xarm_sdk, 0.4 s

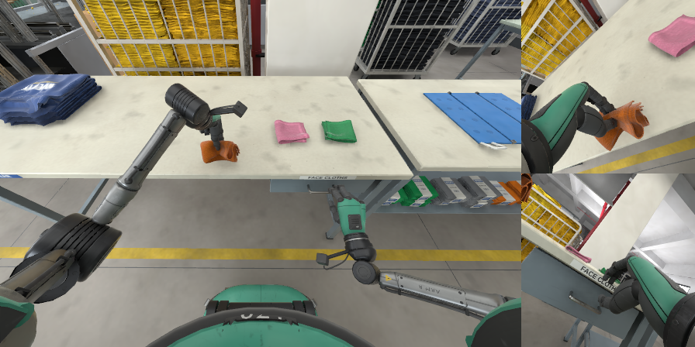R 424 -233 786, 83 3 -55, 55 2 83, 29, tips 15 25 124, 24 69 125, 6 69 125, -10 40 66, -21 39 59. L 562 137 900, 0 0 -100, -100 -6 0, 6, tips 14 -29 125, 25 -50 126, 6 -51 126, -10 -43 56, -22 -42 51. Base. Head 0 45. Camera 137 0 1283, 61 0 -79, 0 -100 0
right.set_servo_cartesian([424.4, -233.2, 785.9, 123.6, -0.1, 91.9])
right.set_gripper_position(259)
right.move_thumb(15.2, 24.9, 124.0)
right.move_index(23.6, 68.9, 125.2)
right.move_middle(6.2, 69.4, 125.3)
right.move_ring(-9.7, 40.0, 66.4)
right.move_little(-20.9, 39.0, 59.4)
left.set_servo_cartesian([561.6, 137.2, 900.0, 179.9, 0.2, -86.4])
left.set_gripper_position(55)
left.move_thumb(14.2, -29.2, 125.1)
left.move_index(24.6, -49.7, 125.6)
left.move_middle(6.4, -51.1, 126.1)
left.move_ring(-10.1, -42.6, 55.8)
left.move_little(-21.8, -41.6, 50.9)
base.move(0.0, 0.0, 0.0)
head.move(0.1, 44.6)

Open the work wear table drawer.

right.set_servo_cartesian([432.7, -232.8, 741.8, 111.7, -0.1, 89.7])
right.set_gripper_position(261)
right.move_thumb(15.3, 24.6, 124.0)
right.move_index(23.4, 68.8, 125.1)
right.move_middle(6.2, 69.1, 124.6)
right.move_ring(-9.8, 40.0, 66.5)
right.move_little(-20.6, 39.0, 59.4)
left.set_servo_cartesian([561.7, 137.2, 899.9, 180.0, 0.2, -86.4])
left.set_gripper_position(0)
left.move_thumb(19.3, -66.8, 109.7)
left.move_index(18.3, -31.9, 116.6)
left.move_middle(4.4, -34.4, 116.5)
left.move_ring(-10.3, -42.8, 55.5)
left.move_little(-21.4, -41.5, 51.3)
